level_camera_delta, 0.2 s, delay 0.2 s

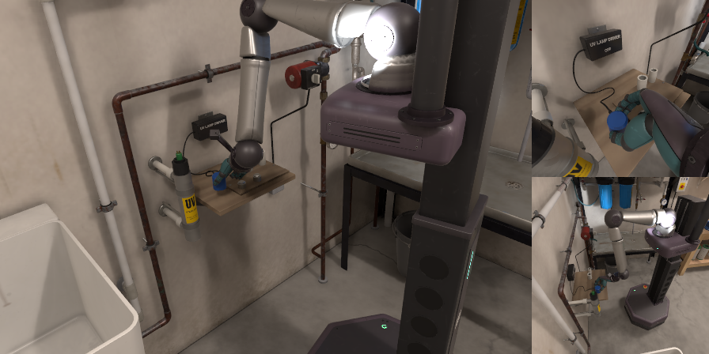R -180 596 1119, -62 76 19, 29 0 96, 34, tips 15 22 124, 24 71 125, 6 71 125, -10 40 59, -21 39 54. Base. Camera 663, -3 47 88, 100 6 0

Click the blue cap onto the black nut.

R476411471500500500485t503529490i498485496m500487496r500502497l500501498
